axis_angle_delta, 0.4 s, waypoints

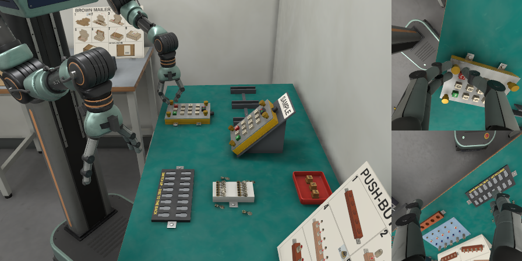R 476 -203 202, 0 0 -100, 0 100 0, 126, tips 0 -75 146, 12 74 147, -12 74 147. L 186 330 57, 0 0 -100, 66 75 0, 17, tips 0 18 145, 12 -17 146, -12 -15 147. Base. Camera 1031 -570 679, -53 66 -54, 79 61 -4

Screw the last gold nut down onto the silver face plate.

right position: 0.1 0.0 0.0; rotation: 0.46 -0.89 0.00 0.1
left position: -0.2 0.1 0.1; rotation: -0.01 0.00 1.00 52.2; gripper: 1.9; thumb: 0.0 0.1 0.0; index: 0.0 0.0 0.0; middle: 0.0 -0.3 0.0
base: -0.1 0.0 0.1
